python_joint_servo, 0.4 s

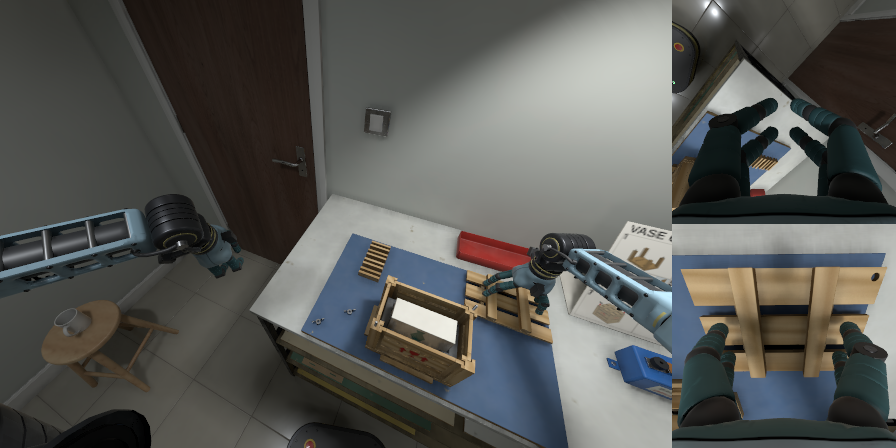R joints 61 52 -81 57 -98 69 -69, 525 -438 78, 0 0 -100, -27 -96 0, 112, tips 18 -66 131, 19 66 131, -19 66 131, -19 -66 131. L joints 81 83 -91 132 -118 72 84, 433 311 241, 37 7 -93, 80 49 36, 12, tips 18 14 131, 19 -14 131, -19 -14 132, -19 14 131. Torso joints 892. Base. Camera 133 11 713, 68 10 -72, 14 -99 0
right.servo_j([1.068, 0.911, -1.414, 1.003, -1.704, 1.198, -1.203])
right.gripper.move(0.112)
right.move_thumb(0.018, -0.066, 0.131)
right.move_index(0.019, 0.066, 0.131)
right.move_middle(-0.019, 0.066, 0.131)
right.move_ring(-0.019, -0.066, 0.131)
left.servo_j([1.405, 1.448, -1.595, 2.297, -2.064, 1.265, 1.461])
left.gripper.move(0.012)
left.move_thumb(0.018, 0.014, 0.131)
left.move_index(0.019, -0.014, 0.131)
left.move_middle(-0.019, -0.014, 0.132)
left.move_ring(-0.019, 0.014, 0.131)
torso.move(0.892)
base.move(0.000, 0.000, 0.000)

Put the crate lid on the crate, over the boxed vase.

right.servo_j([1.036, 0.860, -1.416, 0.921, -1.699, 1.156, -1.236])
